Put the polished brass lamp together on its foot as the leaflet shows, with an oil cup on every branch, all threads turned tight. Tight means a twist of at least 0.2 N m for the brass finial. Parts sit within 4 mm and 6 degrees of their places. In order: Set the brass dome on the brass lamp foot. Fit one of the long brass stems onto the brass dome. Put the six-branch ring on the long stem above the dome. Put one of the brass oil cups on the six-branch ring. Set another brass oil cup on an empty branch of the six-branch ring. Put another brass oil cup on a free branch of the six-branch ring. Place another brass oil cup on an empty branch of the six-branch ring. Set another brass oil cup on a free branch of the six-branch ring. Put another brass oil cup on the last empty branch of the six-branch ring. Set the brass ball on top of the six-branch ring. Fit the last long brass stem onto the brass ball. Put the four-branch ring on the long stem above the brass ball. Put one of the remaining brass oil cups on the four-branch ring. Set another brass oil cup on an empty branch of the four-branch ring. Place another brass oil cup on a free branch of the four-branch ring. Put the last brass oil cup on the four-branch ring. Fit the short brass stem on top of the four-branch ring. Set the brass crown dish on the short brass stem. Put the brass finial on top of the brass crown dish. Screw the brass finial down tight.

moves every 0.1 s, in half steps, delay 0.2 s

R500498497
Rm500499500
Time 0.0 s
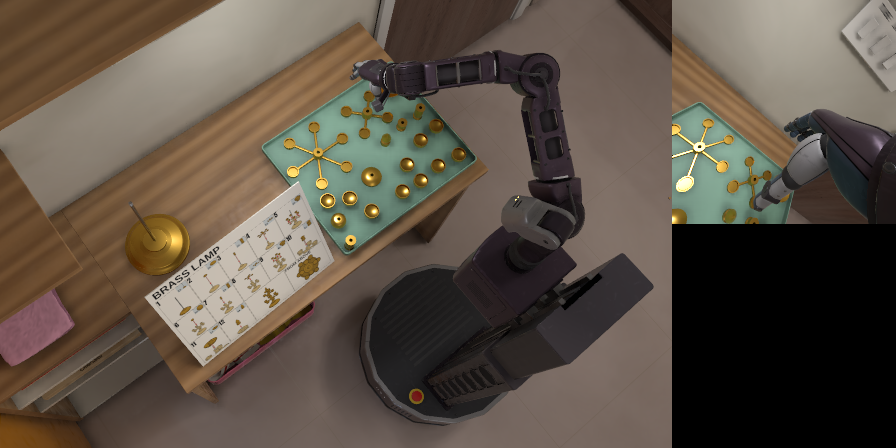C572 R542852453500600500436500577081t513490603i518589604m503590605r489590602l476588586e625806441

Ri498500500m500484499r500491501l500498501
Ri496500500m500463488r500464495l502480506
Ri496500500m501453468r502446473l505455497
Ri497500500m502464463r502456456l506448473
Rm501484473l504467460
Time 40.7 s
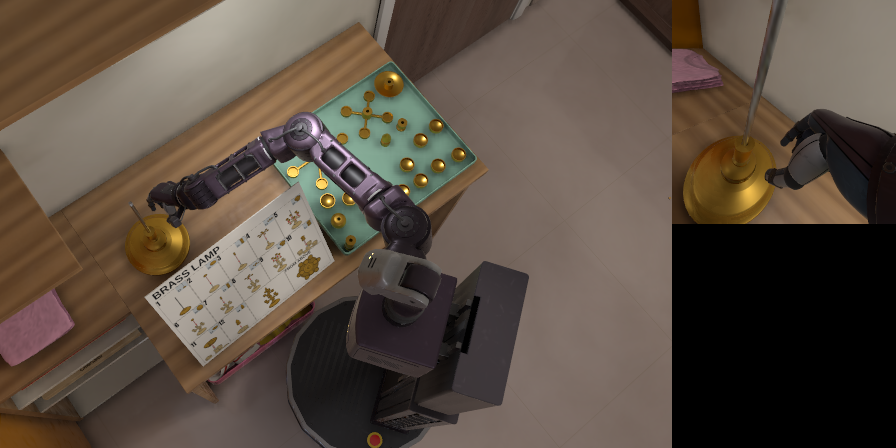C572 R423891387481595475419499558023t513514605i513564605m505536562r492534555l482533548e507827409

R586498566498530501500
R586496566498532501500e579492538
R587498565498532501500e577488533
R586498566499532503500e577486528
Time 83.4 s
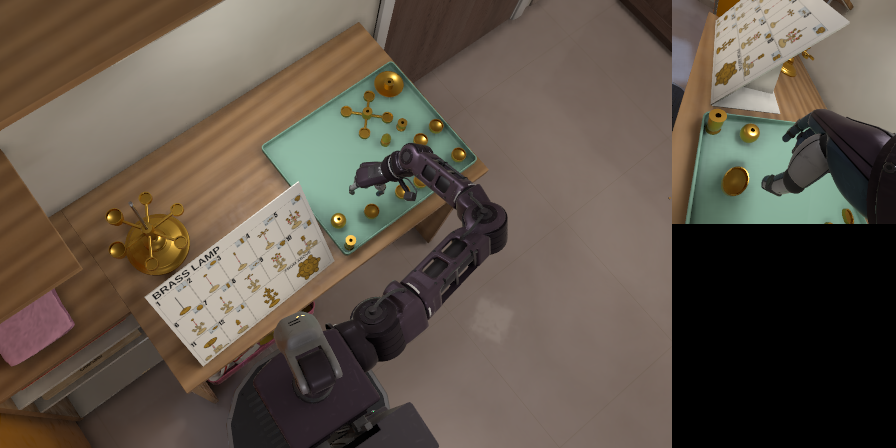C572 R548898403500600497400500498035t513507604i513572605m506536562r492533556l482532550e598820359

R505544494503498499500
R499522497
hold
hold
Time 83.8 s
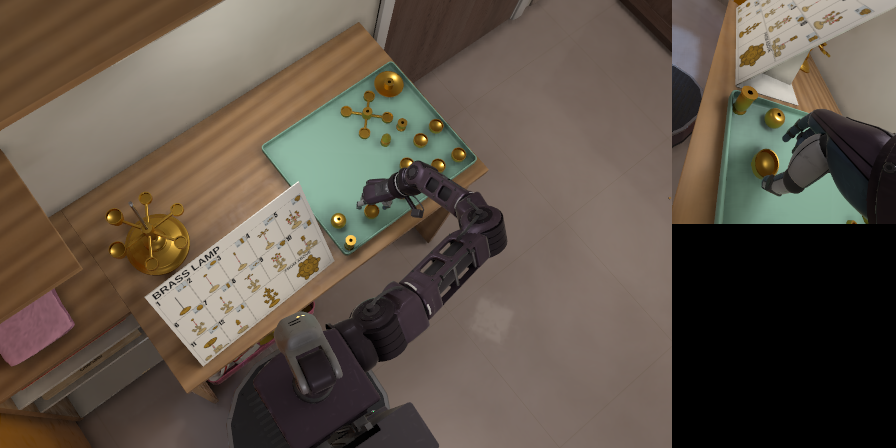C572 R551910401500600500400500495035t513507604i513572605m506536562r492533556l482532550e597824359

hold
hold
R497512501
R497526501t500505500i500495500
R497528501
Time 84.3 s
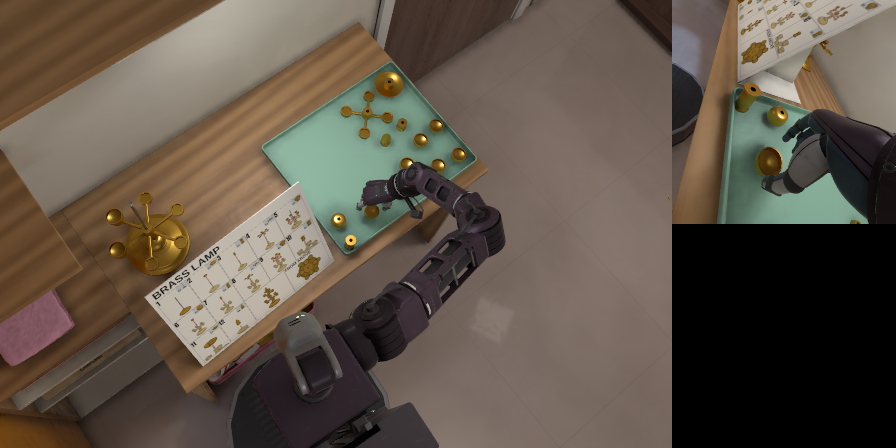C572 R551910401500600500400500495035t513507604i513572605m506536562r492533556l482532550e596825359

R498522499t500505500i500495500
R499512497t500504500i500495500
Rt500504500i500495500
Rt500504500i500495500
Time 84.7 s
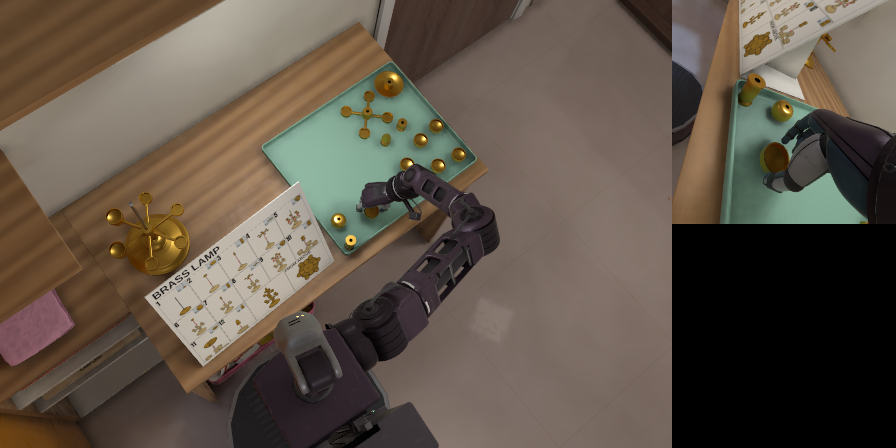C572 R551915401500600500400500495028t513511604i513567605m506536562r492533556l482532550e595828360

R498500499t500504500i500495500
Rt500501500i500499500
Rt500506499i500493499r500500499l500500499
Rt501513498i502488497m500500498r500500497l501500498
Rt501517497i502484496m500500497
Rl501500498
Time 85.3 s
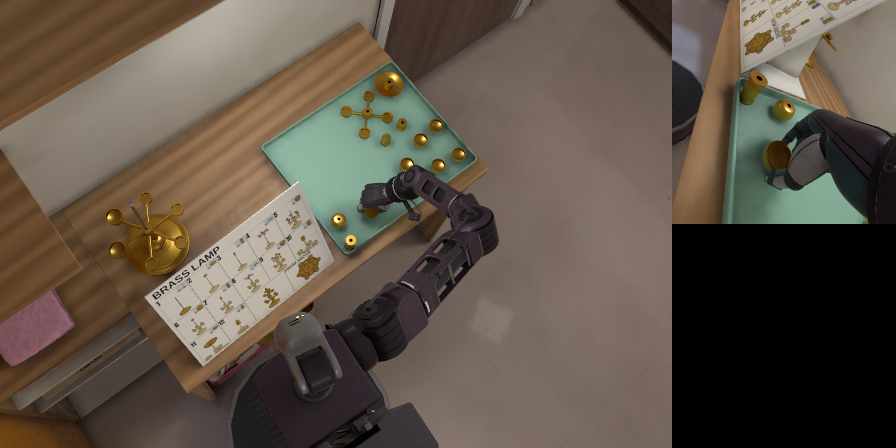C572 R551916401500600500400500495023t513514605i513562605m506536562r492533556l482532550e595828360

R498486499t501518496i501484496m500500497r500500498l501500498
R498462499m500500497r500500498
R489438506502498501500i502484496r500500498l500500498
R472424518502494501500m500500497r500500498l500500498
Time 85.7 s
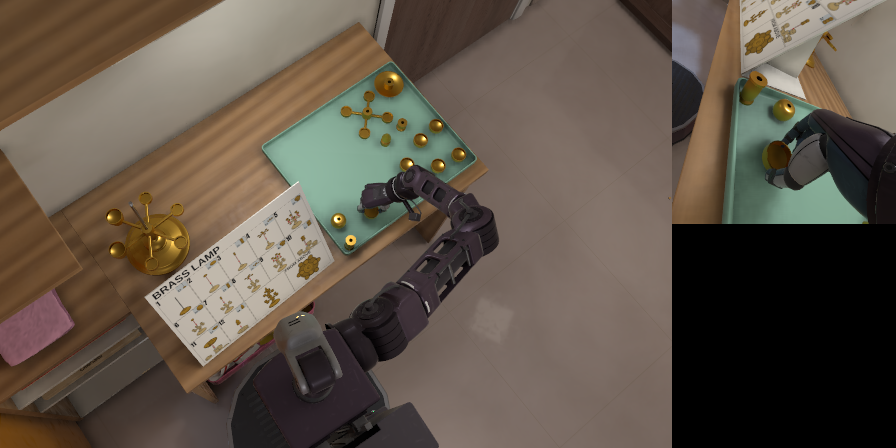C572 R551915401500600500400500495021t513515604i513561605m506536559r492533553l483532547e595827360

R452424533500492500500
R431430547498488499500m500500498r500500498l500501498e468498531
R422436554498486499500e451504543
R420438558500486500500m500501498r500501498e440506547
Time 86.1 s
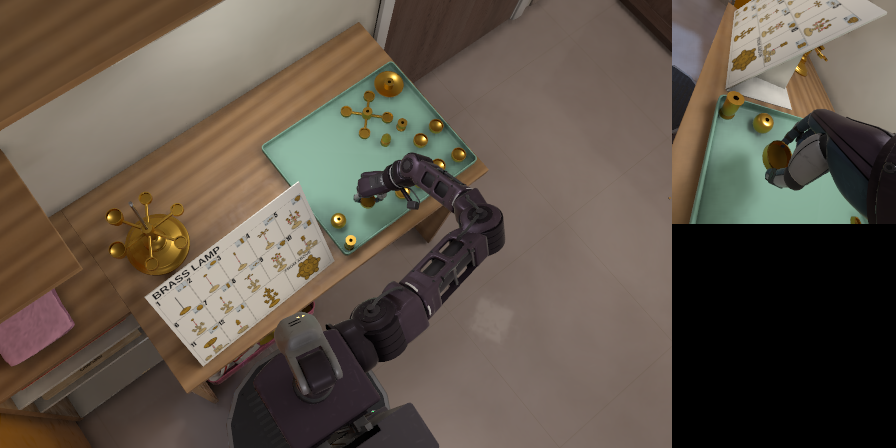C572 R544900406500600501400500491020t513516604i513561605m506536555r492533550l482533545e594823362

R417440554500486500500e431504549
R414440548502486501500
R408442536502486501500
R403446523500484500500
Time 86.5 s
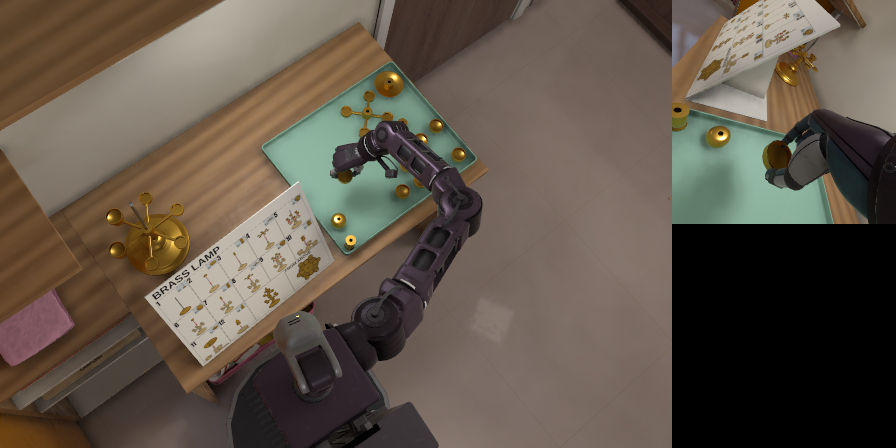C572 R529888416500600500402500482021t512516604i513561605m506537553r492534548l482533544e584823370

R399456504500482500500
R392464485500482500500
R395474464502484501500e447492519
R398484448502484501500e457494513
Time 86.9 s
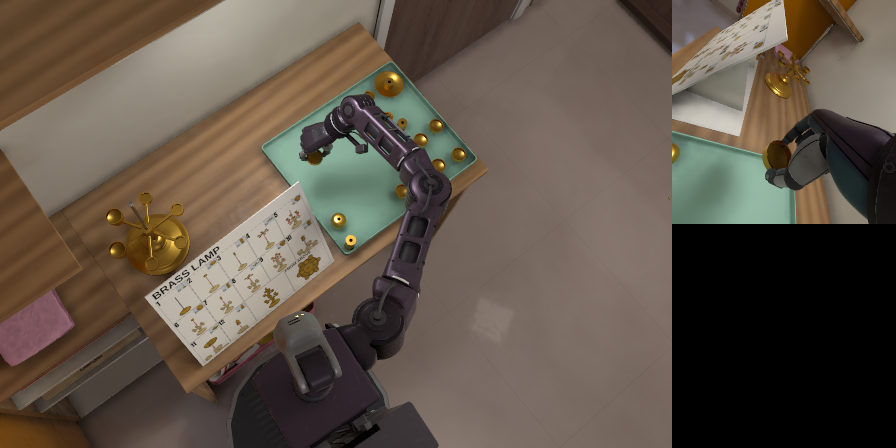C572 R509878422500600500404500470021t512516604i513561605m506537553r492534548l482533544e568823378

R406494436500486500500e463498509
R408498428500486500500e461502508
R410500427500486500500e456502508
R410498427502486501500e453504507
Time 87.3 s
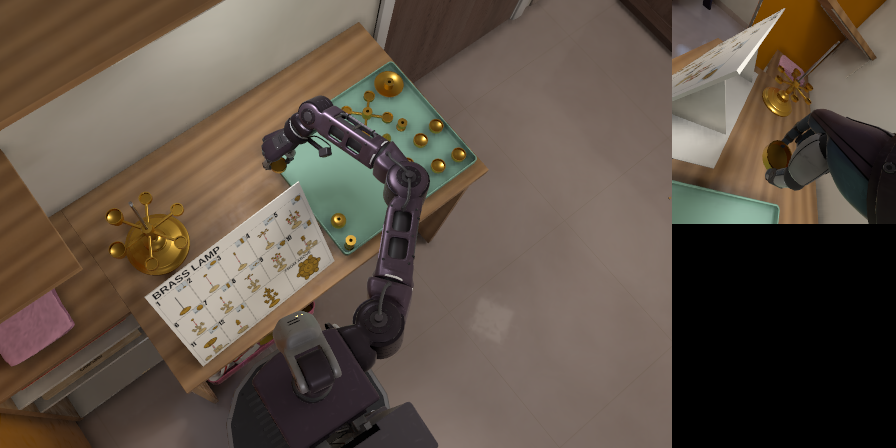C572 R488875412500600500408500460021t512516604i513561605m506537553r492534548l482533544e557822381

R410500427500486500500e447504504
R409500426499486502500e437506504
R409500426499486502500e431504501
R411500425500486500500e428502497
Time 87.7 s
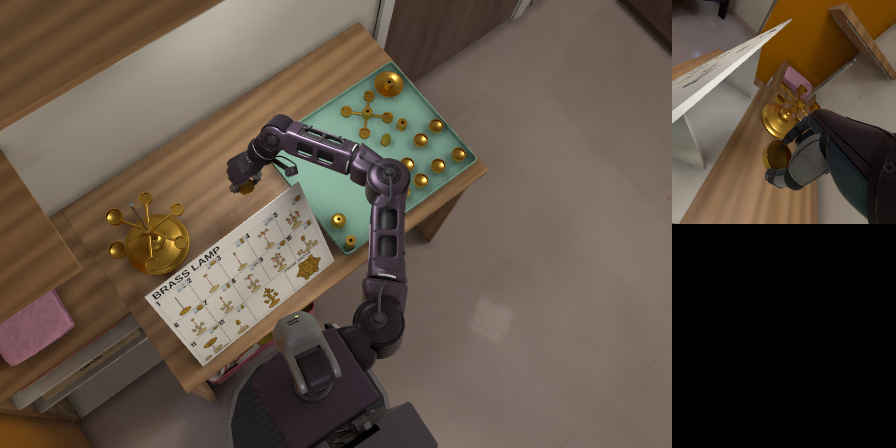C572 R470875397500600500413500451021t512516604i513561605m506537553r492534548l482533544e547822382

R411500425500486500500e424502493
R410500427502486501500e419504489
R411500430502486501500e415504483
R410500427500488500500e412502476
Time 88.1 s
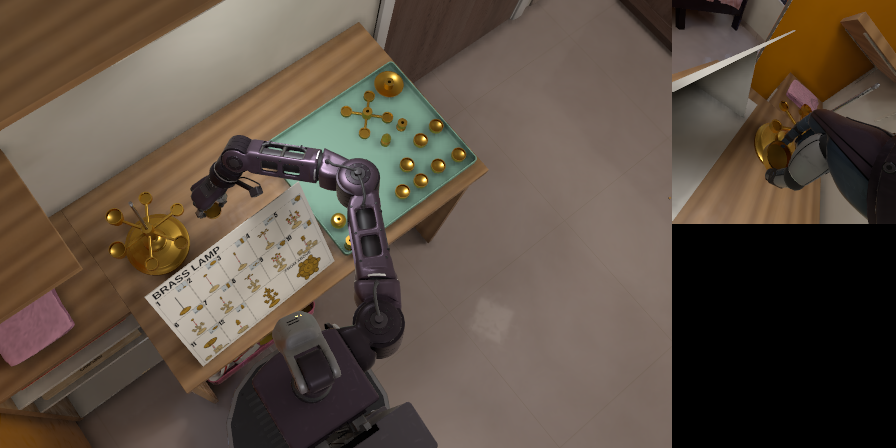C572 R451875382500600500419500442021t512516604i513561605m506537553r492534548l482533544e531823381

R410500427500488500500e409504468
R410500427501486503500e410502462
R420508434501488503500
R437520446500490500500
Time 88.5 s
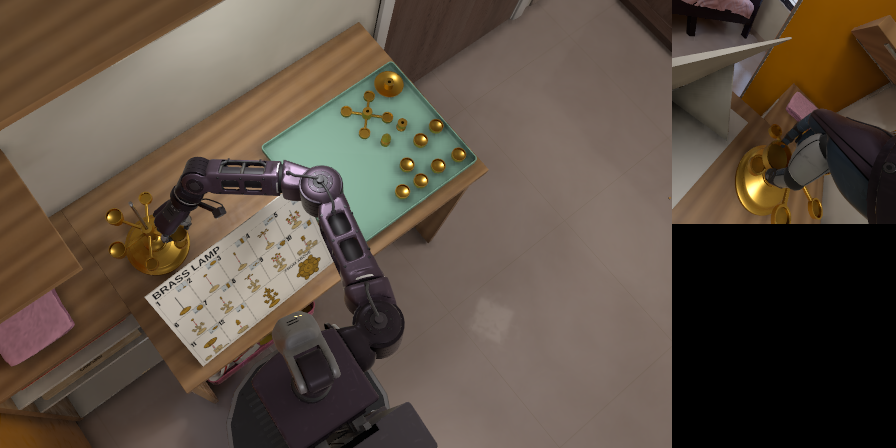C572 R432876367501600500425500434021t512516604i513561605m506537553r492534548l482533544e513824376

R456532462500492500500
R478540481
R494534493
hold
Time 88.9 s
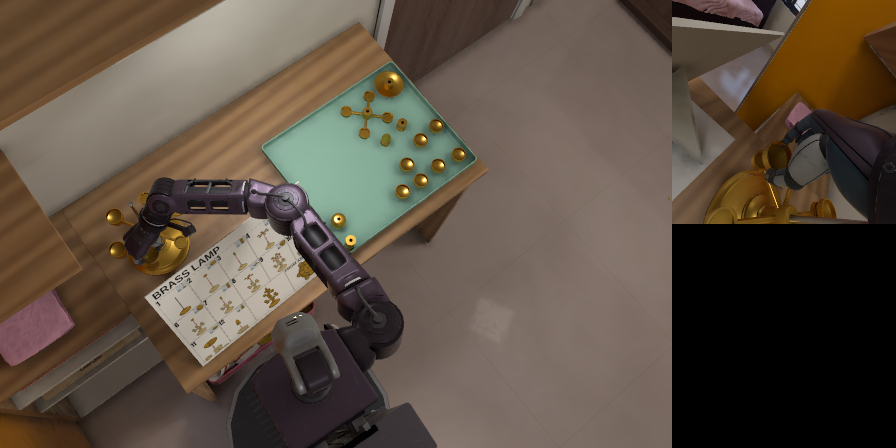C572 R419880356501600500430500428021t512516604i513561605m506537553r492534548l482533544e498827367

R501502498
hold
hold
R501506498
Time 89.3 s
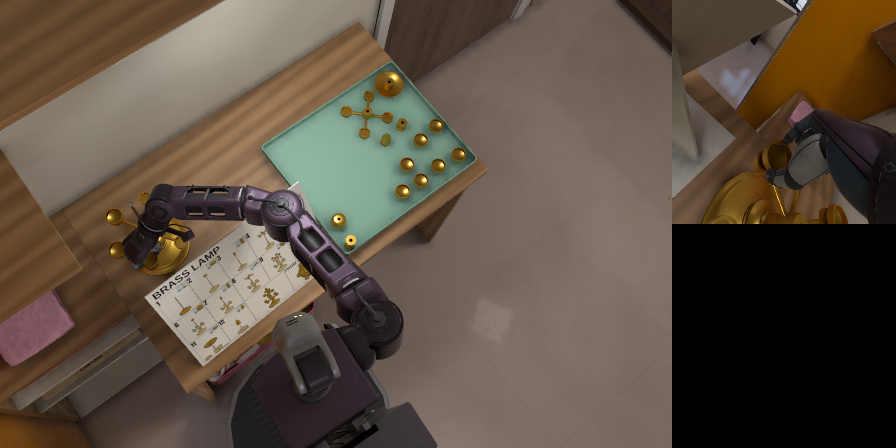C572 R418884355500600500430500428021t512516604i513561605m506537553r492534548l482533544e497829365

R500512496
R500516496
R499516497t501513498i501487498r500501499l500501499
R501512498t500504499i500496499r500501500l500501500
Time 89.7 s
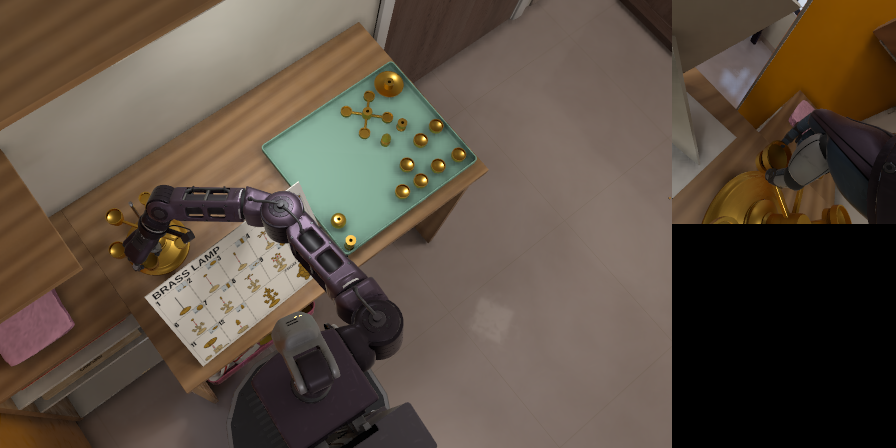C572 R418886355500600500430500428021t512516604i513561605m506537553r492534548l482533544e496830365

R501506498t500499500i500501500r500499500l500500501
Rt500497500i500503500r500499500l500499501
Rt500495500i500505500l500499500
Rt500493500i500508500m500499504r500500503l500500501
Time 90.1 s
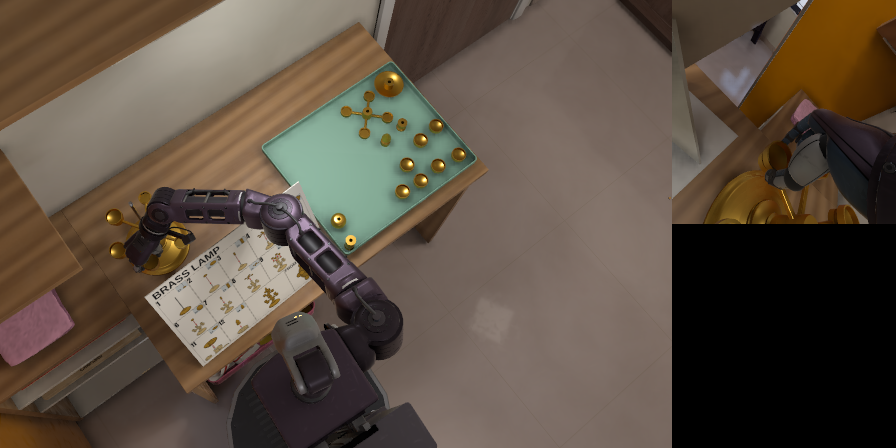C572 R418889355500600500430500428023t512514604i512563605m506537553r492534548l482534544e496832364

Rt500495500i500506500m500500505l500500503
Rm500500506r500500506
Rm500500505r500501504
Rm500500504l500500501
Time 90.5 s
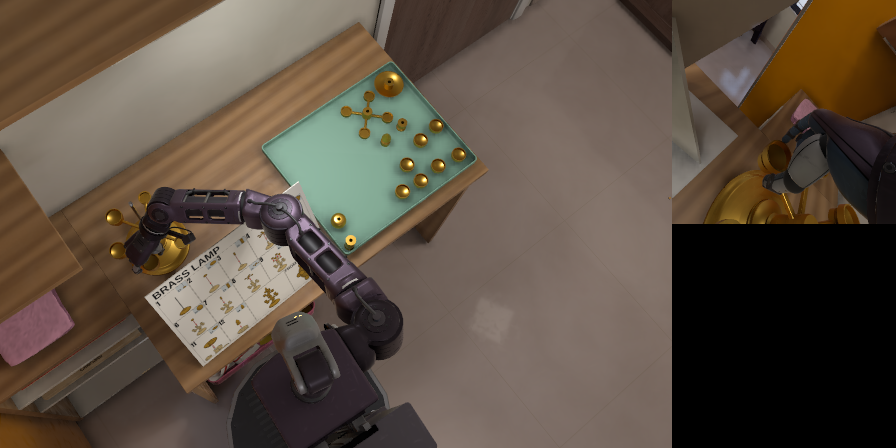C572 R418889355500600500430500428033t512508604i512570605m506537557r492534551l482533546e496832364

Rm500500503r500500502l500500501
Rl500500501
Rl501499503
hold
hold
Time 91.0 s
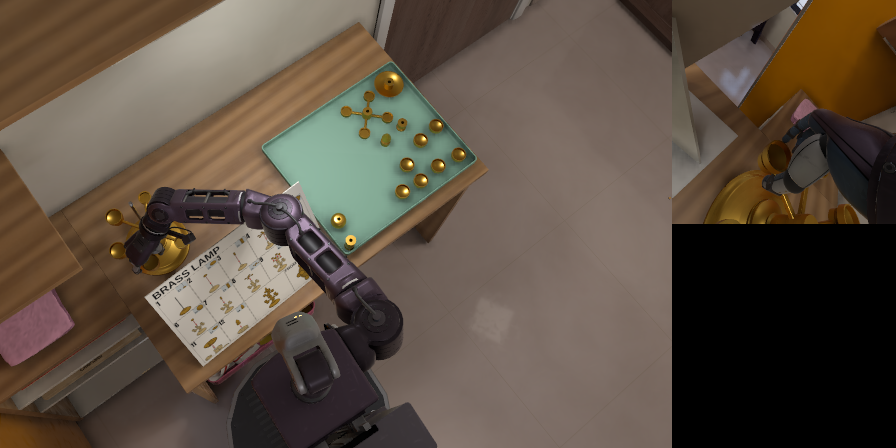C572 R418889355500600500430500428033t512508604i512570605m506537562r492534555l482533549e496832364

R504478500
R510458502500504500500t500499500i500501500
R527458517500512500500
R547470535500520500500i500501500e563474545
R568478554500528500500e586474551
